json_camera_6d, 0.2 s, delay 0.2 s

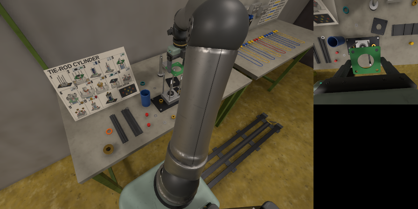R 105 -195 714, 0 62 78, 83 -43 35, 89. Base. Camera 679, 0 -63 -78
{"arm": {"position": [0.105, -0.195, 0.714], "rotation": [-0.555, -0.654, 0.515, 0.832, -0.433, 0.347], "gripper": 0.089}, "base": [0.000, 0.000, 0.000]}

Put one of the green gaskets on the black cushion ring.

{"arm": {"position": [0.088, -0.177, 0.725], "rotation": [-0.535, -0.662, 0.524, 0.845, -0.413, 0.340], "gripper": 0.079}, "base": [0.000, 0.000, 0.000]}
